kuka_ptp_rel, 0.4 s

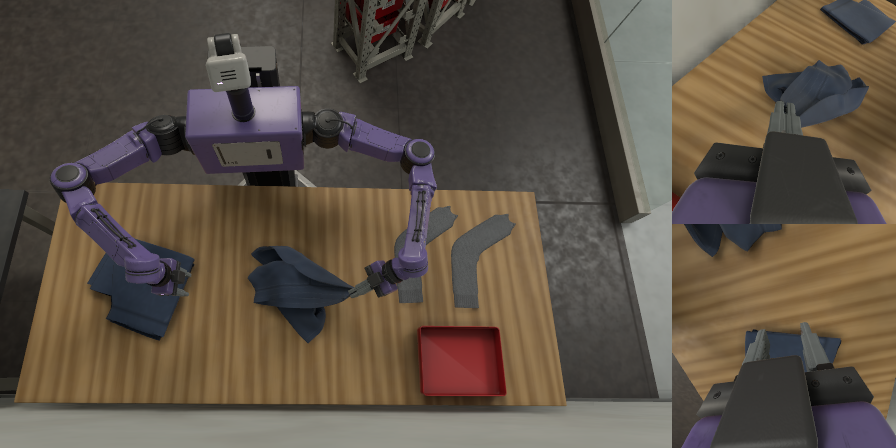R joints 113 54 78 100 -36 -102 -8, 512 -203 983, 2 21 -98, 100 -8 0, 46. L joints 86 74 98 89 -23 -77 -43, 567 299 979, 27 -76 -59, -94 -34 0, 3. Torso joints 670. Base. Camera 792 180 2274, -32 6 -94, 7 100 4

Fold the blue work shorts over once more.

R: PTP_REL {A1 -0.17, A2 -4.45, A3 -0.76, A4 -1.34, A5 -0.64, A6 1.23, A7 2.02}
L: PTP_REL {A1 -0.02, A2 0.00, A3 -0.03, A4 -0.09, A5 0.08, A6 -0.04, A7 -0.09}
L: GRIP(0.0)
